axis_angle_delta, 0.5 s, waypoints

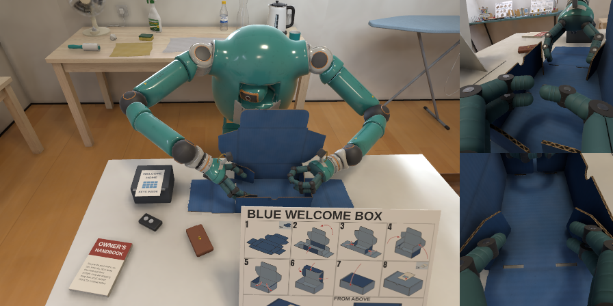R 541 -84 46, 2 79 -61, 100 -2 1, 81, tips 0 -49 146, 12 50 147, -12 48 147. L 564 70 72, 37 -91 -19, -92 -35 -17, 6, tips 0 12 130, 12 -11 130, -12 -11 130. Base. Camera 1193 -158 734, -77 3 -64, 3 100 1

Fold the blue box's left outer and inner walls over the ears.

right position: 0.2 -8.3 3.9; rotation: -0.67 -0.55 0.50 4.6; gripper: 2.3; thumb: 0.0 2.5 -1.2; index: 0.0 -2.4 -0.9; middle: 0.0 -2.3 -1.3
left position: -0.1 -0.1 -1.1; rotation: -0.91 0.35 -0.21 1.7; gripper: 0.7; thumb: 0.0 0.0 -0.1; index: 0.0 -0.1 0.0; middle: 0.0 0.0 0.0
base: 0.0 0.0 0.0
